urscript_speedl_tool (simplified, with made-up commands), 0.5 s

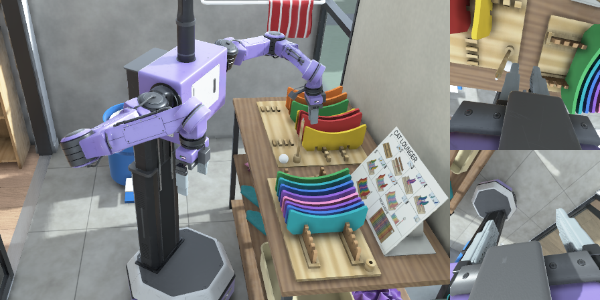R -59 825 995, 0 100 0, -46 0 -89, 94. L 389 990 1594, 14 99 1, 11 -1 -99, 20. Base. Camera 1244, 2 59 81, 100 -4 0

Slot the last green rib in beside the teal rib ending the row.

right: speedl(in_tool([0.000, 0.000, 0.000, 0.00, 0.00, 0.00]), a=5)
right: rq_move(0)
left: speedl(in_tool([0.035, -0.231, 0.037, 0.00, -0.09, 0.00]), a=5)
left: rq_move(200)
set_base([0.000, 0.000, 0.000])
